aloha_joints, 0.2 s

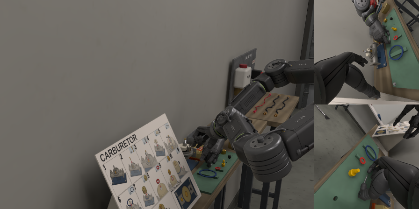R joints 78 33 -118 88 103 -18 -48, 503 -61 -1, 18 1 -98, 8 100 2, 18, tips 13 18 91, 14 61 92, 5 36 62, -8 34 56, -18 33 50. L joints 47 54 -67 124 30 -51 10, 496 128 128, 44 13 -89, -52 84 -13, 76, tips 12 5 104, 20 -83 106, 5 -84 106, -8 -34 56, -17 -33 50. Torso joints 857. Base. Camera 95 1419 661, 39 -88 -27, -91 -42 5
[0.823, 0.951, -1.173, 2.167, 0.518, -0.891, 0.182, 0.95, 0.012, 0.005, 0.104, 0.020, -0.083, 0.106, 0.005, -0.084, 0.106, -0.008, -0.034, 0.056, -0.017, -0.033, 0.050, 1.369, 0.570, -2.061, 1.536, 1.802, -0.320, -0.833, 0.23, 0.013, 0.018, 0.091, 0.014, 0.061, 0.092, 0.005, 0.036, 0.062, -0.008, 0.034, 0.056, -0.018, 0.033, 0.050, 0.857, 0.000, 0.000, 0.000]

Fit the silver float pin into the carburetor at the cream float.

[0.824, 0.951, -1.173, 2.166, 0.519, -0.891, 0.182, 0.95, 0.012, 0.005, 0.104, 0.020, -0.083, 0.106, 0.005, -0.083, 0.105, -0.008, -0.034, 0.056, -0.017, -0.033, 0.050, 1.361, 0.571, -2.049, 1.531, 1.814, -0.332, -0.857, 0.14, 0.014, 0.023, 0.091, 0.015, 0.056, 0.092, 0.005, 0.036, 0.062, -0.008, 0.034, 0.055, -0.018, 0.033, 0.049, 0.857, 0.000, 0.000, 0.000]
